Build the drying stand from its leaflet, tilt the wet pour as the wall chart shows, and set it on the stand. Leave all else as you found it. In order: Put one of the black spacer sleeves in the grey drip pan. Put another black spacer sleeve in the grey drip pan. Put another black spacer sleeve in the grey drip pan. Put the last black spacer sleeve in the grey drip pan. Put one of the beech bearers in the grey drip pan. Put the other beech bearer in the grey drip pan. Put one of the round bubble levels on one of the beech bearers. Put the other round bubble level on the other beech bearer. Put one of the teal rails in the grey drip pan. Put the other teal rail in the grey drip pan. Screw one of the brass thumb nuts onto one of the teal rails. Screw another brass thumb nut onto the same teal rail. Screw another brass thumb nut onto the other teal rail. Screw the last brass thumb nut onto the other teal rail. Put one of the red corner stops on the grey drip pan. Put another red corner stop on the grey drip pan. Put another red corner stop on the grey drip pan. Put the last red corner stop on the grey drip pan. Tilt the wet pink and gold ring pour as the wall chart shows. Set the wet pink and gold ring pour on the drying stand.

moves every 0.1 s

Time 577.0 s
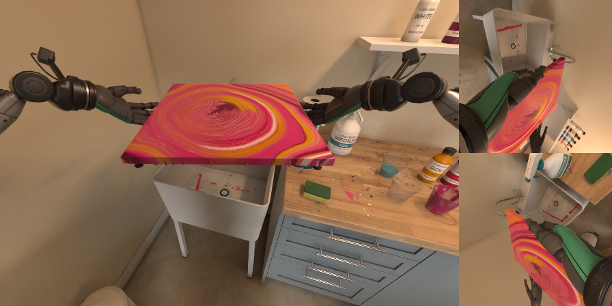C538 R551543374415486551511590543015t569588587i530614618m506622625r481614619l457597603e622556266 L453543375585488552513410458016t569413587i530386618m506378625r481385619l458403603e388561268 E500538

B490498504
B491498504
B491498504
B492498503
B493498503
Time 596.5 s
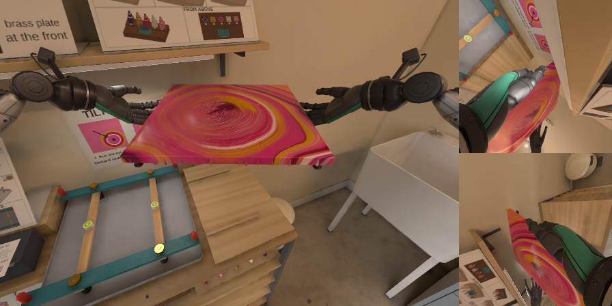C538 R551543374415486551511590542016t569588587i530615617m505622625r481614619l457597603e623556265 L453543375585488552513410458016t569413587i530386618m506378625r481385619l458403603e389561267 E500538

Rl500500501 Lm500503501 B498510513
B498510512
B498509512
Rl501499501 B498508511
Lm501504501 B498507509
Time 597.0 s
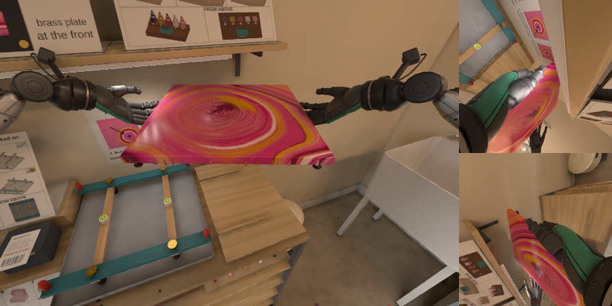C538 R551543374415486551511590543016t569588587i530615617m505622625r481614619l457598603e623556265 L453543375584488552513410458016t569413587i530386618m505378625r481385619l458403603e389561267 E500538

Rl501498500 B499506507
B499504506
Ll500500501
Lm500503501l500500501 B500501501
Ll500501500 B500502501
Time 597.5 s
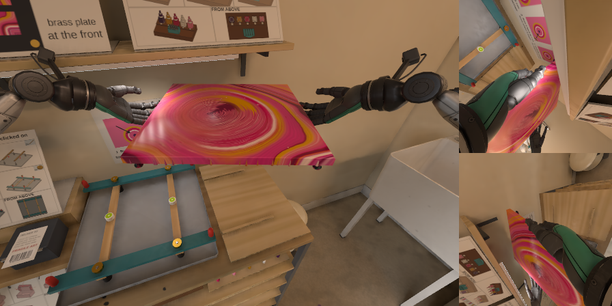C538 R551543374415486551511590543016t569588587i530615617m505622625r481614619l458597603e622556266 L453543375585488552513410458016t569413587i530386618m505379625r481385619l457402603e388561267 E500538

Rl500499501 Ll500501500 B499503504
B499504506
Lm501502501 B499506508
B498507509
Ll501501500 B498508511
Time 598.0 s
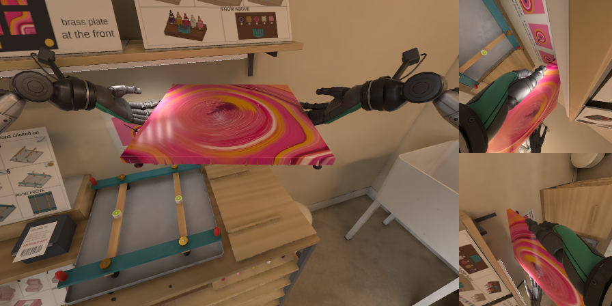C538 R551543374415486551511590543016t569588587i530615617m505622625r481614619l458597603e623556265 L453543375585488552513410458016t569413587i530386618m505378625r481385619l457402603e389561267 E500538

B498509512
Rm501497500 B498510513
B498510513
Ll500501501 B498511513
B498510513
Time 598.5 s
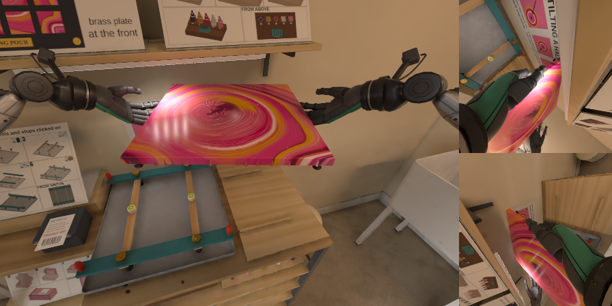C538 R551543374415486551511590543015t569588587i530615617m506621624r481614619l457597603e623556265 L453543375585488552513410458016t569413587i530386618m506378625r481385619l458402603e389561267 E500538

Lm501504501 B498509512
Rm500499501 B498508511
Rm500499502 B498508510
B498506508
B499505506
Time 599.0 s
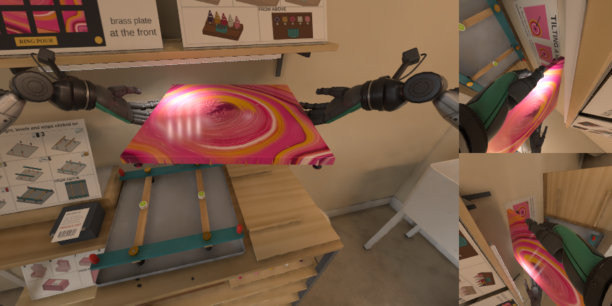C538 R551543374415486551511590543016t569588587i530615617m505622625r481614619l457597603e622556266 L453543375585488552513410458016t569413587i530386618m506378624r481385619l458403603e389561267 E500538

Lm500503502
B500502502
hold
Lm501503502 B499502503
Rm501497500 B499504505
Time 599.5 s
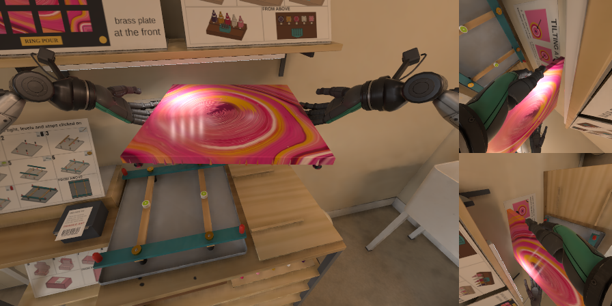C538 R551543374415486551511590542016t569588587i530615617m505622625r481614619l457597603e622556265 L453543375585488552513410458016t569413587i530386618m505378625r481385619l458403603e388561267 E500538

Rl501499500 Lm501503501 B499506507
B499507509
B498508511
B498509512
Ri500500501m500498501 B498510512
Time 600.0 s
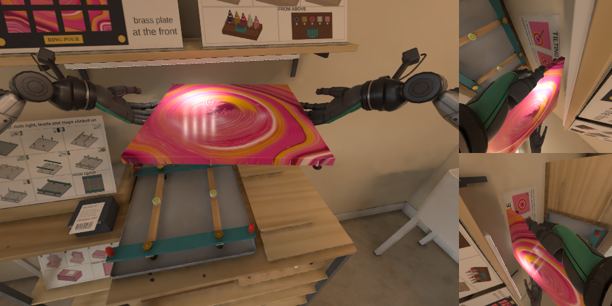C538 R551543374415486551511590542015t569588587i530615617m506622624r481614619l458597603e623556265 L453543375585488552513410458016t569413587i530386618m506378625r481385619l458403603e389561267 E500538

B498510513
Rl500500501 B497510513
Ri499499500m500497502 B497510513
Rl500499501 B498510512
Ll500502500 B499509512
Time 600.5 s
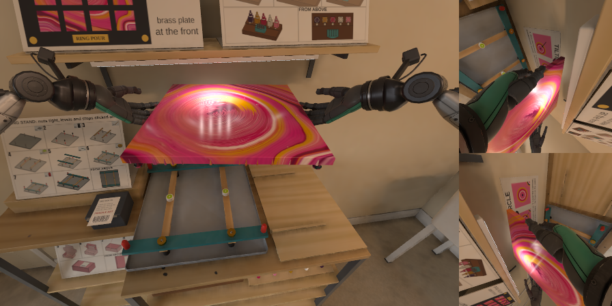C538 R551543374415486551511590543015t569588587i530614618m505622625r481614619l458598603e623556265 L453543375585488552513410458016t569413587i530386618m506378625r481385619l458403603e389561268 E500538

B498507510
Rm501498501 Ll500501500 B498506508
B499505506
B500504505
Rl500498500
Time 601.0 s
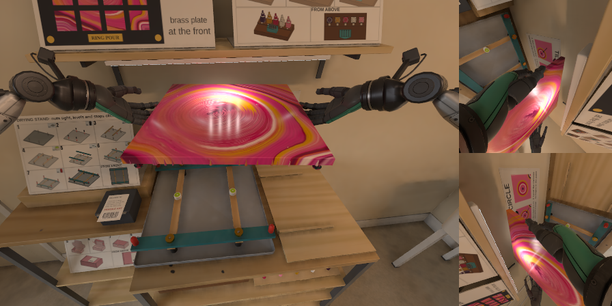C538 R551543374415486551511590543015t569588587i530614618m506622625r481614619l457598603e622556266 L453543375585488552513410458016t569413587i530386618m506378625r481385619l457403603e388561267 E500538

B500501502
B499502503
Ri501500500 Ll500500501 B499504505
Rm501498500 B499506507
B498507509
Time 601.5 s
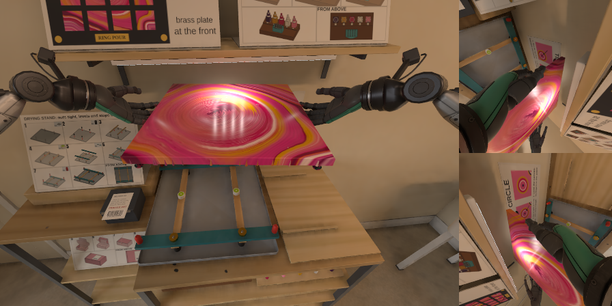C538 R551543374415486551511590543015t569588587i530614618m506622625r481614619l457597603e622556265 L453543375585488552513410458016t569413587i530386618m506378625r481385619l457402603e388561267 E500538

Rl501499501 Ll501501500 B498508511
Ri499500500 B498509512
B498510513
Rm500498501 B498510513
Rl500499501 B498510513
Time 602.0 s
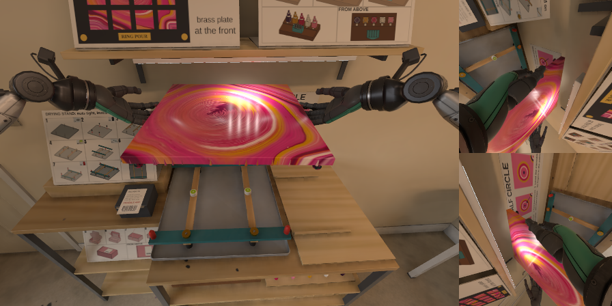C538 R551543374415486551511590543015t569588587i530615618m506622625r481614619l458597603e623556265 L453543375585488552513410458016t569413587i530386618m506378625r481385619l458402603e389561267 E500538

B498509512
Ll500501501 B498508510
B498507508
B499506507
B499504505
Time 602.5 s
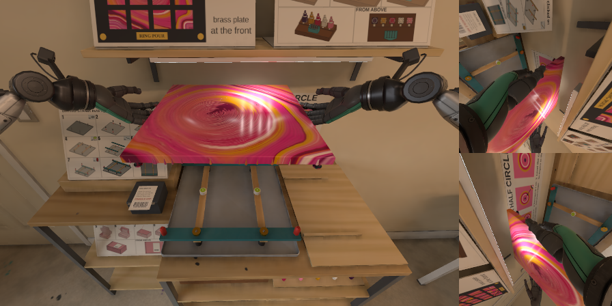C538 R551543374415486551511590543015t569588587i530615618m505622625r481614619l457597603e622556266 L453543375585488552513410458016t569413587i530386618m506378625r481385619l458402603e388561267 E500538

Rl501499500
hold
hold
L501499499m500504501
R500499499 Ll500502500
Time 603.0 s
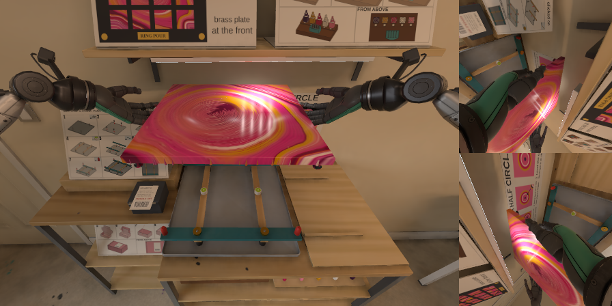C538 R551543374415486551511590543015t569588587i530615618m505622625r481614619l458597603e622556266 L453543375585488552513410458016t569413587i530386618m505379625r481385619l458403603e388561267 E500538

hold
R499501499i500499500 L499500499
R500505500l500499500 L500505500m501502501
R501511501m501499501 L501510501l501500500
R501517503 L501516502
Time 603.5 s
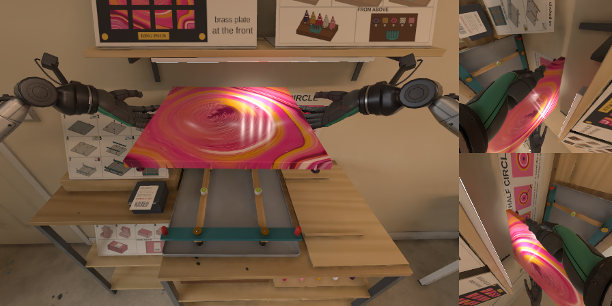C538 R551545374415486551511590543015t569588587i530614618m505622625r481614619l458597603e622557265 L453546375585488552513410458016t569413587i530386618m505378625r481385619l457403603e388562266 E500538

R501521504l500499501 L501521503
R501526504i500501500 L501526504l500500501
R501530505m501498501 L501529504m501503502
R501532505500499500500 L501531504500499500500
R501531505i500499500 L502531504
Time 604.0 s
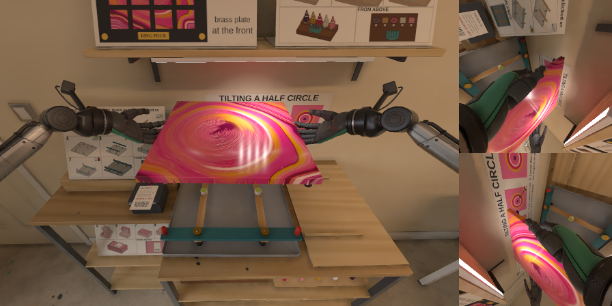C538 R551562377414486550510590543016t569588587i530615618m506623625r481614619l457597603e620562264 L453562378584488552514410458016t569413587i530386618m506378625r481385619l458402603e390567265 E500538

R501531505i500499500m501497501 L502531504
R501532505 L502531504
R501532505 L501531504500499500500m501503501
R501532505m500498501 L501531505
R501532505 L502531505
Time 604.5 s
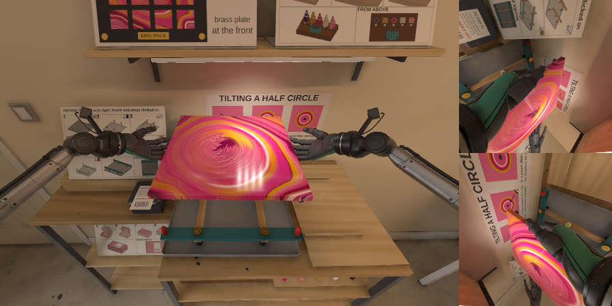C538 R552579380414486550510590543015t569588587i530614618m506622625r481614619l457597603e617568264 L454579381584488553514410458016t569413587i530386618m506378625r481385619l458402603e393573264 E500538

R501532506 L502532504l500502500
R501532506 L502531504
R501531505 L502531504500499500500e508509501
R501532504 L501531505m500503501e509509502
R501532504 L501531504
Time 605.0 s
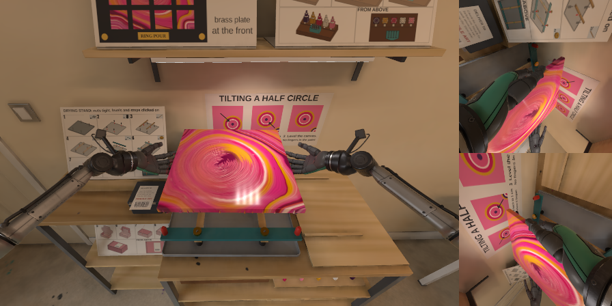C538 R552597383414486549510590543015t569588587i530614618m506622625r481614619l457597603e611576265 L454597383584488553514410458016t569413587i530386618m505378625r481385619l458403603e398579264 E500538

R501532503500500500500 L501532503
R501531502l501498500 L501531502
R500530500e490510502 L501529501l501500500
R500528499499500500500 L500526500
R500523499 L500523499
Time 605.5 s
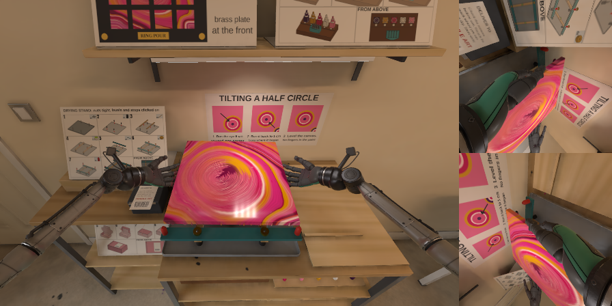C538 R553613384414486549510590543015t569588587i530614618m506622625r481614619l458596603e605582266 L455613384584489553514410458016t569413587i530386618m505378625r481385619l458403603e404585264 E500538

R500518499 L500519499500499500500m501503501l500500501
R500513499m500497500l500500501 L500514500
R500509499i500500501 L500509500
Ll500502501
Rm500498501
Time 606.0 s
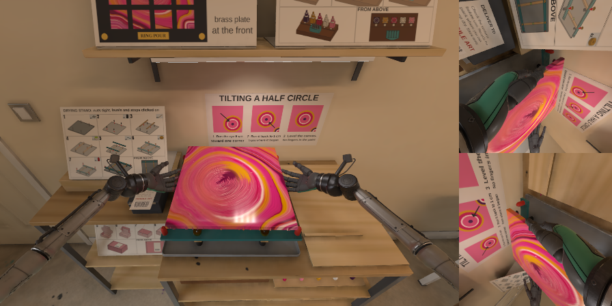C538 R553619384414486549510590543015t569588587i530615618m505621624r481614619l457598603e602585266 L455619384584489553514410458016t569413587i530386618m505378625r481385619l458402603e407588264 E500538

hold
hold
hold
R499502499 L499503499
R498505499m501498501 L498507498500500499500l500502500
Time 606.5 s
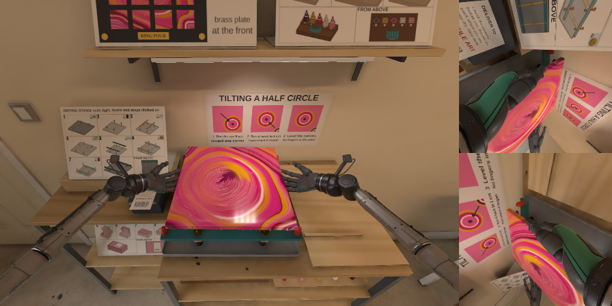C538 R552619384414486549510590543015t569588587i530615618m505622625r481614619l457598603e602585267 L454620384584489553514410458016t569413587i530386618m505378625r481385619l458403603e407588265 E500538

R498507499500500499500i499500500 L498511498
R498508499l501498501 L499512498500499499500
R499510499i499499499 L500512498500499499500
R499511499 L500511499m502502501
R500509499 L500509500
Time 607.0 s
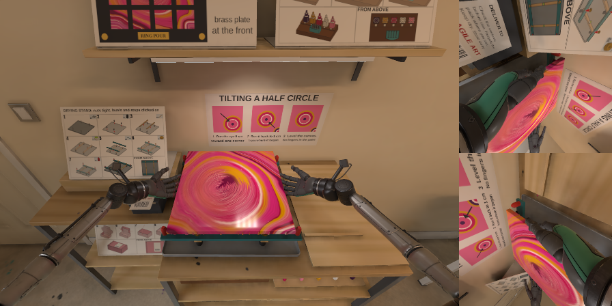C538 R552625384414487549511590543015t569588587i529614617m506621625r481614619l458597603e599587267 L454626383584487554513410458016t569413587i530386618m506378625r481385619l457403603e411590264 E500538

R500509499m500499501 L500508500l500500501
R499507500l500499500 L500507500
R500505500i501500501 L500504499
Rm500501500 L500503499l500500499
Ri500501500l500501500 Lm499500500
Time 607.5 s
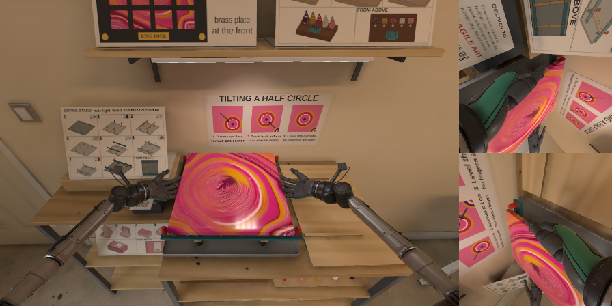C538 R552627384414487549511590543015t569588587i530614618m506621626r481614619l458596603e597588268 L454629384583487554513410458015t569413587i530386618m507380626r481385619l458403604e413592265 E500538

Lm499499500
Lm499498499l500499500
hold
hold
R503500500 L496499500
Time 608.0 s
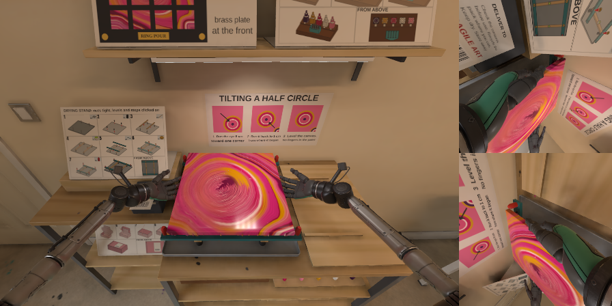C538 R552628384414487549511590543016t569588587i530614618m506622625r481614619l458597603e597588268 L454629383583487554513410458016t569413587i530386618m506378625r481385619l457402603e413592265 E500538

R507500500500499499500 L493499500
R509499500500499497500 L491499500500500503500
R510498500500500494500 L491499500500500506500
R510497499500501492500 L490498500500500508500
R510496499500500491500 L490497500500500509500
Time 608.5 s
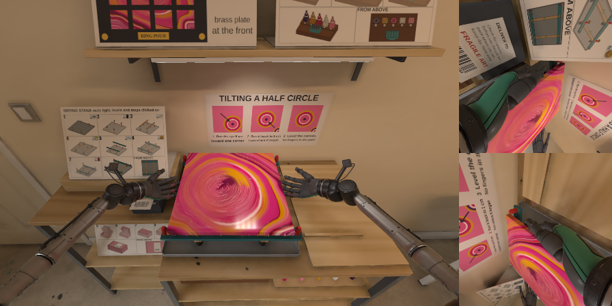C538 R557627384413495549519588543016t569588587i530615618m506622625r481614619l458597603e600586267 L449629384584495554521412458016t569413587i530386618m506378625r481385619l457402603e410590265 E500538

R509492500500500492500 L491493500501500509500
R508487500500500493500 L492488499500500508500e483487499
R508477498500500494500 L493478497500500506500e479483497
R507468494500500495500 L493468494500500504500
R506459488500500497500e528475489 L493460487500501503500
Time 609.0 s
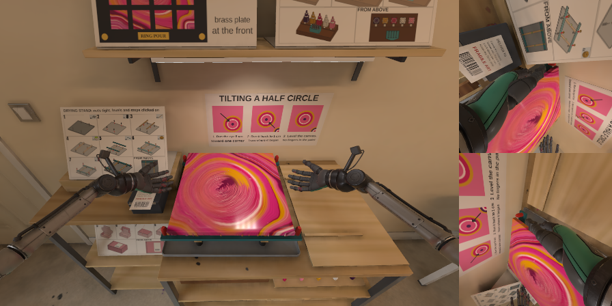C538 R561617383413505550529586542016t569588587i530615618m506622625r481614619l458597603e609579266 L445618382584504554532415458016t569413587i530386618m506378625r481385619l457402603e400583263 E500538

R505457481 L494457480
R504457475 L495458474
R503460471500499500500 L496461471500500499500
R501468471 L497469471
R500476474 L498476474
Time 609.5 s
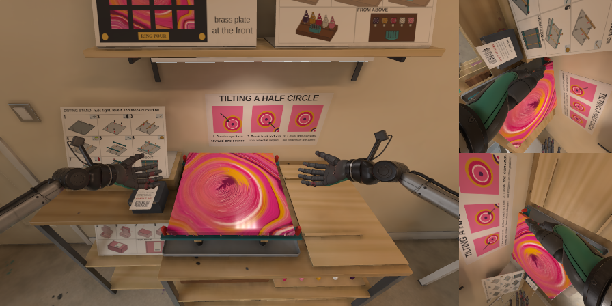C538 R563597370413506550530586542016t569588587i530615618m506622625r481614619l458597603e623565256 L442599369584505554532415459016t569413587i530386618m506378625r481385619l457402603e387570253 E500538

R499487484 L500487484
hold
hold
L500500501
hold
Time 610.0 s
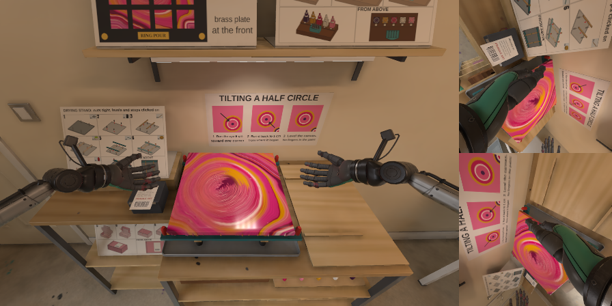C538 R563595367413506549529586542016t569588587i530615618m506622625r481614619l458597603e625561252 L443596366584505554532415458016t569413587i530386618m506378625r481385619l457402603e384566249 E500538

hold
L500499499
L500499499
hold
hold
